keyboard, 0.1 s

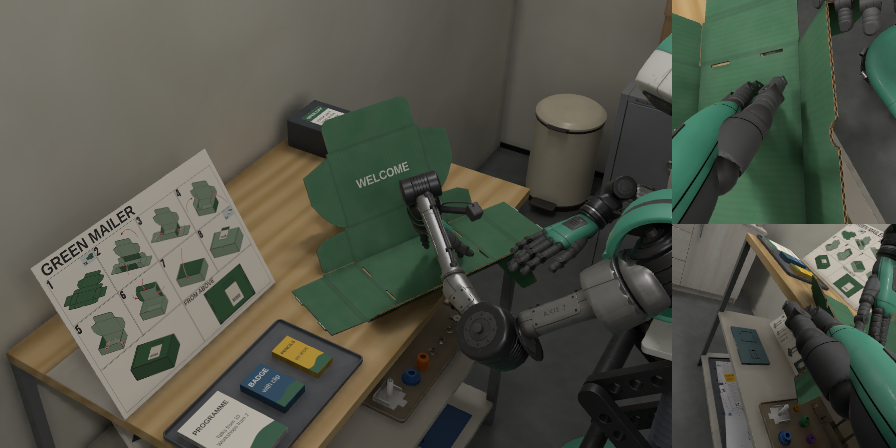R 426 1147 1331, -24 93 -29, -87 -34 -35, 30, tips 55 104 74, 27 143 97, 4 154 102, -18 139 104, -41 123 85. L 189 1125 1320, -10 93 -34, -47 -35 -81, 31, tips 57 -103 74, 27 -144 96, 1 -154 101, -16 -141 101, -40 -121 88. Base. Camera 1954, 0 60 80, 100 1 0

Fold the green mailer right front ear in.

R> d2 f1 s1 ring 0 0 -1 L> x4 ring -1 -1 -1
